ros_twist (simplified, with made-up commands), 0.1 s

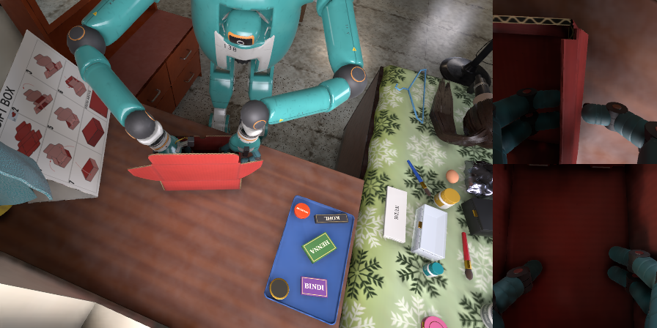R 531 -141 21, -1 47 -88, 99 13 6, 70, tips 0 -44 144, 12 43 146, -12 43 145. L 505 1 24, 2 -14 -99, -8 99 -15, 17, tips 0 15 126, 12 -19 129, -12 -19 129. Base. Camera 966 -8 796, -51 4 -86, -3 100 6

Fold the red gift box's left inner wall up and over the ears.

right_twist: {linear: {x: 0.000, y: 0.000, z: 0.000}, angular: {x: 0.00, y: 0.00, z: 0.00}}
right_gripper: {position: 0.055}
right_thumb: {thumb_x: 0.000, thumb_y: 0.000, thumb_z: 0.000}
right_index: {index_x: 0.000, index_y: 0.000, index_z: 0.000}
right_middle: {middle_x: 0.000, middle_y: 0.000, middle_z: 0.000}
left_twist: {linear: {x: 0.000, y: 0.000, z: 0.000}, angular: {x: 0.00, y: 0.00, z: 0.00}}
left_gripper: {position: 0.000}
left_thumb: {thumb_x: 0.000, thumb_y: -0.013, thumb_z: -0.003}
left_index: {index_x: 0.000, index_y: 0.013, index_z: -0.005}
left_middle: {middle_x: 0.000, middle_y: 0.000, middle_z: 0.000}
cmd_vel: {linear: {x: 0.000, y: 0.000}, angular: {z: 0.00}}
